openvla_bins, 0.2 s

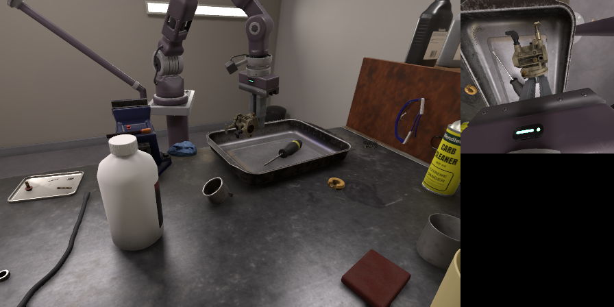R 81 -90 753, 5 85 52, -61 -39 69, 11. Camera 1256, 3 -89 -46

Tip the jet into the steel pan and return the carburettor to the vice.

132 150 139 126 125 129 0
